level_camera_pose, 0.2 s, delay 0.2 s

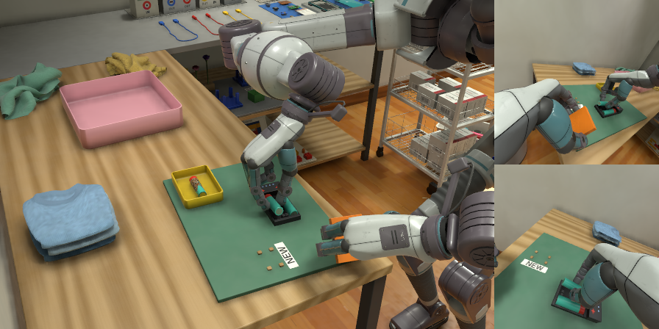R 45 622 823, 9 99 -14, -95 5 -30, 3, tips 21 42 153, 24 74 155, 9 56 79. L 173 593 678, -17 69 71, 98 1 22, 51, tips 22 -20 153, 29 -91 155, 7 -92 155. Base. Camera 667, -1 55 84, 100 1 0
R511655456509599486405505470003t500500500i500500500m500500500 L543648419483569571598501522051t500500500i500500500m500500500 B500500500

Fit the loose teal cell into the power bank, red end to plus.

R511657457509599486405505470000t502512497i502489497 L543648419483569571598501522036t505448482i500532490m500519494
